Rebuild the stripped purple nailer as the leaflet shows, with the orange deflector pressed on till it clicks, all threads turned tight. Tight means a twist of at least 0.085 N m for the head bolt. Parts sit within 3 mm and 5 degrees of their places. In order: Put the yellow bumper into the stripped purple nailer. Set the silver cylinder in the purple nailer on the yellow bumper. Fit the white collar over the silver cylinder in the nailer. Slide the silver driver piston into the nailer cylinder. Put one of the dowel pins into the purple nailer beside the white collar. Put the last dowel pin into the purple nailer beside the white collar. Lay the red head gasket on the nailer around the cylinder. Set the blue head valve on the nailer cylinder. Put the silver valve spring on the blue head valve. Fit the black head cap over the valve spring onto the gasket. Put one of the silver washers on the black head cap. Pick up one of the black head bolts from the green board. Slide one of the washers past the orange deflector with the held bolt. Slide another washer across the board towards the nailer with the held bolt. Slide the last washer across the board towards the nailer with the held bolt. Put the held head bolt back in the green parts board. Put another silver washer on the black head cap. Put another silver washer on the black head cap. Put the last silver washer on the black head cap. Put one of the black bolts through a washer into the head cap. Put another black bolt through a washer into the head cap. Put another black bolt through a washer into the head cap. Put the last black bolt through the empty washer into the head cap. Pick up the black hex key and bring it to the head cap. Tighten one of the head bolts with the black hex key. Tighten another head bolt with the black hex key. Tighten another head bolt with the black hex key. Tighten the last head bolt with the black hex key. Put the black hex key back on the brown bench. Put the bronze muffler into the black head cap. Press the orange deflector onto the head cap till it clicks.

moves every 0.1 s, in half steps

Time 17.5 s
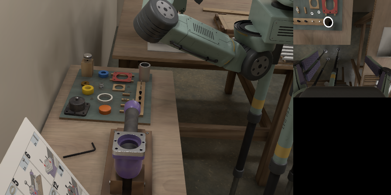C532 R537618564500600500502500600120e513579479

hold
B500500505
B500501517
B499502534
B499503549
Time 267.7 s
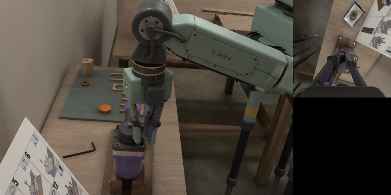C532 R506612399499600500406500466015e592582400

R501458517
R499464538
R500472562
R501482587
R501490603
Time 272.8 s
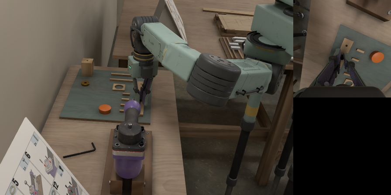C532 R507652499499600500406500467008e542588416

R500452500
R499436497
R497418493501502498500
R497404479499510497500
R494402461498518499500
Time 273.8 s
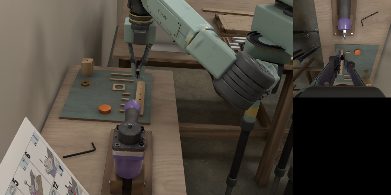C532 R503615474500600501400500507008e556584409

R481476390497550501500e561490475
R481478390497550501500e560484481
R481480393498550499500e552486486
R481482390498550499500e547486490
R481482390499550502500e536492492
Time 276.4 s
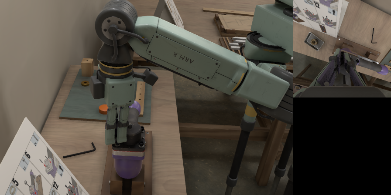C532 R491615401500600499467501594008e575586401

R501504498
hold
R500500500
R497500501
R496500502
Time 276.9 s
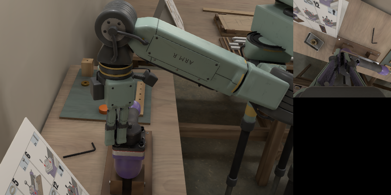C532 R491615400500600499467501594008e575587400

hold
hold
R500504500
R500508500
R500510500
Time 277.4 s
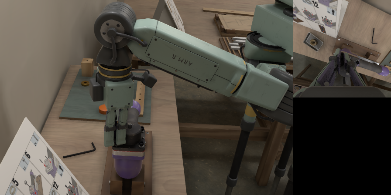C532 R491616401500600499467501594008e575587400

R500508500
R500508500
R500508500
hold
hold
hold
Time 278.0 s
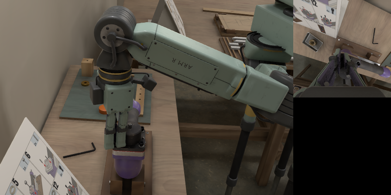C532 R491618401500600499467501594008e576588400

R500500500500500500510
R500500500500500500506
hold
hold
R500496500
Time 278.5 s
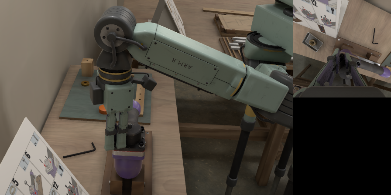C532 R491618401500600499467501594015e576588400

R500488500
R500476500
R500464500
R498458503500498500504
R495458511500494500500
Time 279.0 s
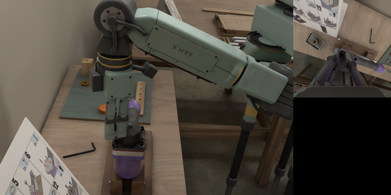C532 R490610401500600499466501594018e574584402

R490464527500484500500
R483472549500470500500
R476484570500456500500
R469494585500446500500
R467506593502440501500
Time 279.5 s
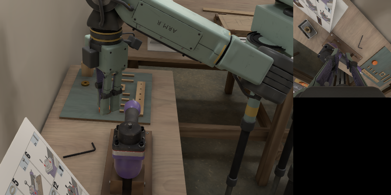C532 R484605418500600499434501575019e568578406

R466514597502438501500
R467530593502442501500
R469550585502446501500
R475570572502454501500e476506508
R480584556503464499500e480516501
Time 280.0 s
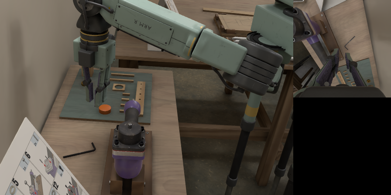C532 R476617440500600499407500536019e560577411

R486594541502474501500
R490602527502480501500
R494598517502488501500
R498588511502494501500
R500574504
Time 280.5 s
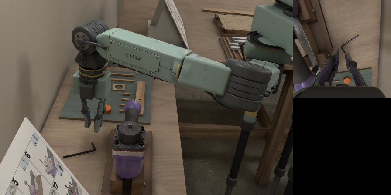C532 R474642446500600500403500523019e556585408

R500558500
R500542500
R500530500
R500518500
hold
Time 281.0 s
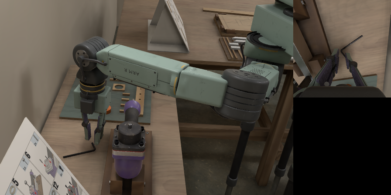C532 R474651446500600500403500523019e556591406

hold
R500500500
hold
R500506500
R500516500
R498526499
R498536499
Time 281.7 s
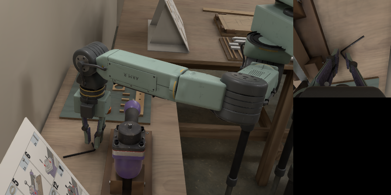C532 R474655446500600500403500523019e556592406

R500536500
R499528502
R499518502
R500512500
R501508498
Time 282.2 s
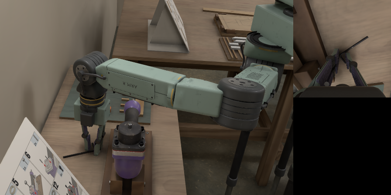C532 R474661446500600500403500523018e555595405

R500506500500500500482
hold
hold
R498506499500500500500
hold
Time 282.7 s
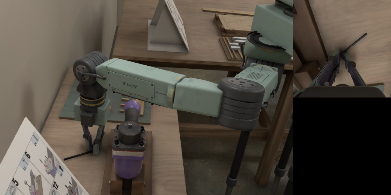C532 R474661446500600500403500523012e555595406

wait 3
R500504500
hold
hold
R500494500
R500484500
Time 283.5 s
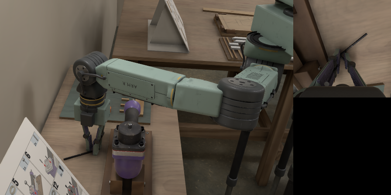C532 R474661446500600500403500523011e555595406

R500464500
R500448500
R500428500
R501412498500498500500
R503398495502494504500
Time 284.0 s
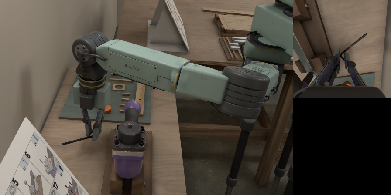C532 R474645446500600500403500523011e556588407

R506392494503488507500
R509392489507482512500
R514392485511474516500e541484488
R521396478518462521500e557498477
R526404471524452525500
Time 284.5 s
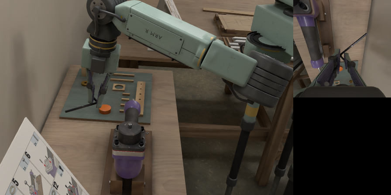C532 R477617443486599507401486502011e566581406

R534406465536440533500
R539418461547432535500
R544432454558426535500
R545448453565430532500
R545462455573436530500
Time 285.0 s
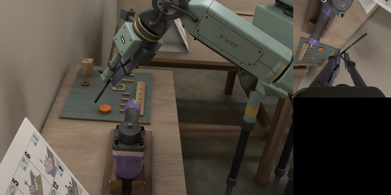C532 R488596432447581526428474435011e599588398

R546468454580440528500
R546474454585448524500
R546476454590454522500
R546478454594464520500
R545482455593474517500
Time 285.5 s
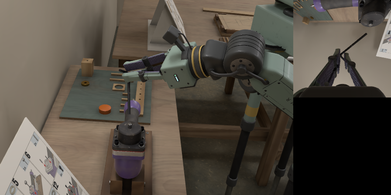C532 R501589420417537541468529410011e626617399

R541488458588482514500
R535494463575488513500
R526508474554494509500
R517524485534498506500e515556524
R507536493518500502500
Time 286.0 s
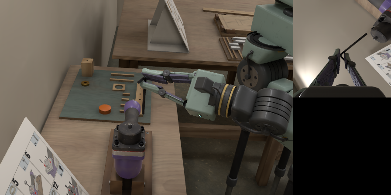C532 R509588412410503544471572436011e634641406

R501540498
R499536502
R499528502
R500514500
hold
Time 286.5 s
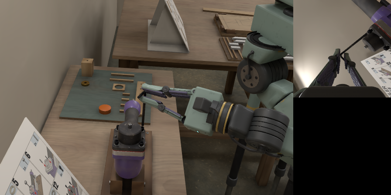C532 R509597412410500544471574440011e635648409

hold
R498504499
R498506499
R498506499
R500506500
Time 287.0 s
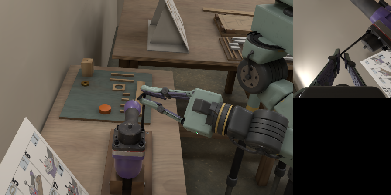C532 R509598411410500544471574440011e635648409

R500508500
R500506500
R500504500500500500500
hold
hold
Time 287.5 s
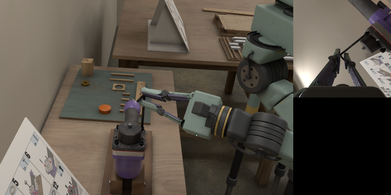C532 R509599411410500544471575440011e635649410

R500500500500500500523
hold
hold
hold
hold
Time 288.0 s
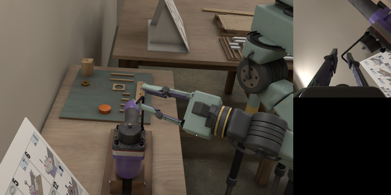C532 R509599411410500544471575440031e635649410

hold
R504500498
R512500493
R518496490499500502494
R517488492497500501500
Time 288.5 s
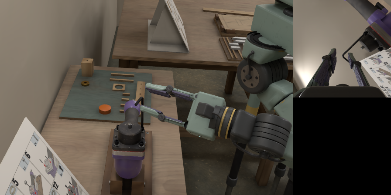C532 R511599410410499544470574440033e636650410

R508476495487502499500
R500462500467502496500
R493458503443506492500
R492468502423512491500
R491480503412522489500
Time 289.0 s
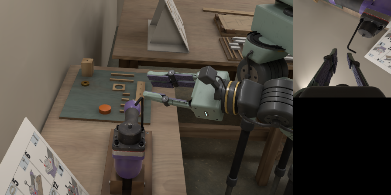C532 R511591410413522544470547417028e633632403

R488488504406530487500
R488492504404540486500
R488496504407548483500e434386481
R491500503415556481500e428394489
R491502503419566479500e418404495
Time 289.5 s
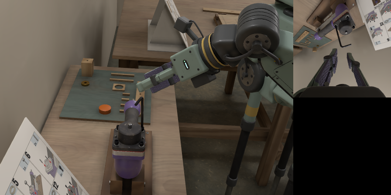C532 R508589411436569536437480425028e617603397

R489506502425572476500e411414502
R489506502432578473500
R491506503441582469500e413414520
R491508503452582467500e421418527
R493510503462578466500e422444526
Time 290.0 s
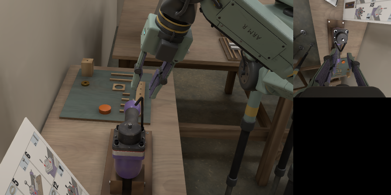C532 R506590411478596518403478502028e594582400

R494512501471570467500e434448529
R496514500481550474500e463452528
R499516502491530485500e484470518
R499516502495516492500e493490507
hold
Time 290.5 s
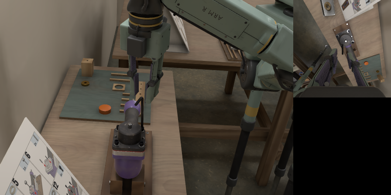C532 R505593412504600507410500544028e584572405

hold
hold
hold
R499508497503498499500
R498516496504498498500
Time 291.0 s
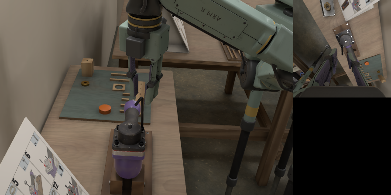C532 R505594412504600507410500544028e584573405

R498524496504498498500
R497526498504498498500
R499520497
R498514499503500499500
R500510500
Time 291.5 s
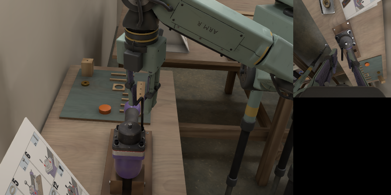C532 R505600411505599510410500543028e584576403

R500508500
R500506500
R500502500
hold
R500500500500500500472
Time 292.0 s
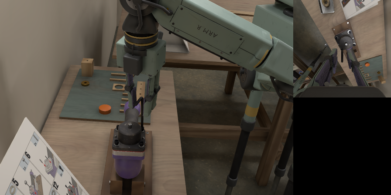C532 R505601411505599510410500543028e584577403

hold
hold
hold
hold
hold
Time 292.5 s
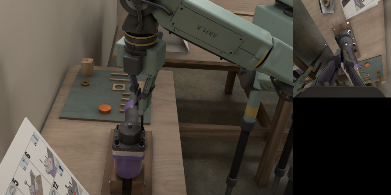C532 R504601411505599510410500543005e584577403

hold
hold
hold
hold
R502500504493502503500
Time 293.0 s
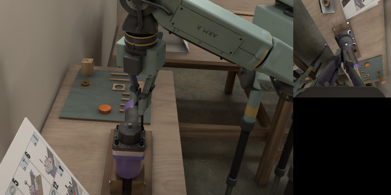C532 R505601411505599510410500543004e584577403

R505500508488502507500
R505502510486502507500
R505502508488504507500
R501502506493522503500
R499504502499546502500
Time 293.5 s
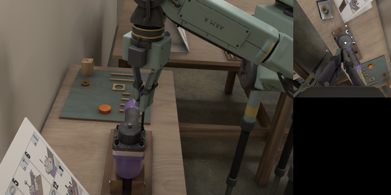C532 R505601413500600500415500553004e588576403

R497504501500568500500e488518492
R498504503500584500500e498502499
R498504503500590500500
R498504503500588500500e490516494
R498504503501576498500
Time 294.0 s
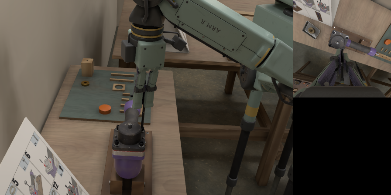C532 R505601414500600500475500597004e586579402

R499504502500558500500
R500502500500522500500
R500502500500494500500
R500496500500488500500
R500490500500490500500
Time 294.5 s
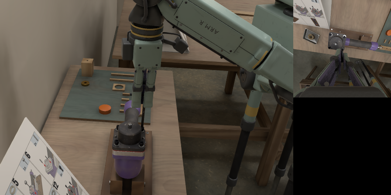C532 R505600414500600500486500599004e585580401

R501488498500474500500
R501494498500450500500
R502498497500418500500
R502498497500396500500e522462517
R505496496500386500500e521466516
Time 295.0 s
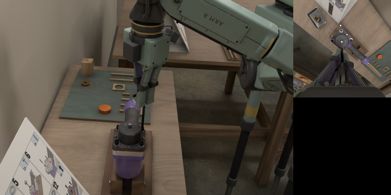C532 R505599413500600499427500568004e587574404

R507496497502384501500e517476511
R506498499502382501500e509492504
R507498500500382500500e506498502
R506498502500384500500e502506497
R506500502500382500500e502508494
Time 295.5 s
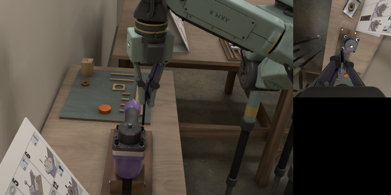C532 R507598413500600500406500467004e590571405

R505502503502380501500e506500499
R506500506500380500500e504500500
R506498506501380498500e503502499
R504500505500380500500e503500499
R504500505500380500500e501502498
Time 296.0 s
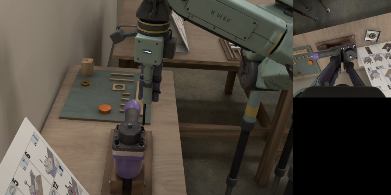C532 R508598415500600500476500403004e591572405

R503500507500382500500e500502500
R500500507502382501500e501496503
R498500506500382500500e499498502
R500500504500382500500e496500500
R497500505500380500500e497500501
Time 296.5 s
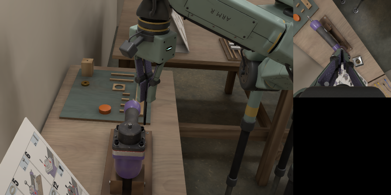C532 R508598416500600500582500443004e591572405

R496500502500380500500e494502498
R496500502500382500500e497498501
R496500500500380500500e496496502
R496500500500386500500e494504498
R496500500502412501500e497504498
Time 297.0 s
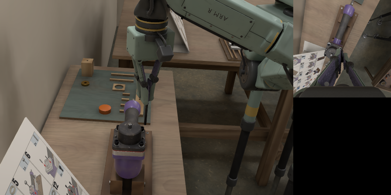C532 R507598417500600500590500543004e590572405

R498500499500440500500
R500500500500470500500
R500500500500490500500
hold
hold
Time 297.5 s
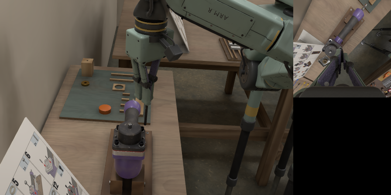C532 R507598416500600500580500560004e590570406

R494502498
R489504495
R492508495
R495510497
R498508499
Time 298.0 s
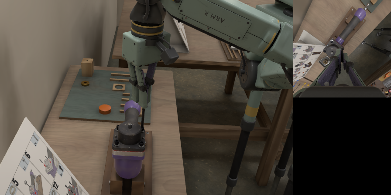C532 R505600415500600500580500560004e589571405

R500508500
hold
hold
R502502501500530500500
R502502501500562500500
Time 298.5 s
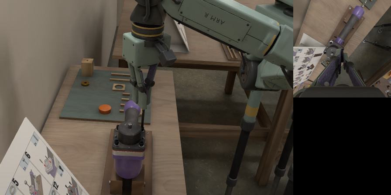C532 R506601416500600499588500548004e589572405

R504502500500590500500e484540480
R504502500500608500500e490530486
R506502499500616500500e497516493
R506502499500620500500e506502499
R504502498500618500500e507496500
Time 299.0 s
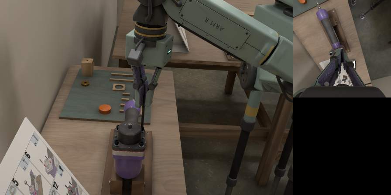C532 R507601416499600500587500450004e588578402

R504502498500618500500e503500499
R503502495500618500500e504498500
R502502494500618500500e499506497
R502502494500618500500e498502499
R499502494500618500500e503494502
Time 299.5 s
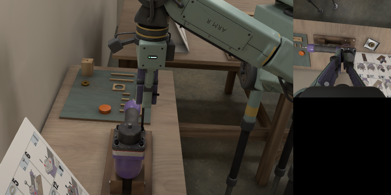C532 R508601414500600500496500400004e589578402

R499502494500618500500e500500500
R498502496500620500500e499498502
R496502495500618500500e496502500
R495502497500620500500e497500501
R494502498500616500500e497500501
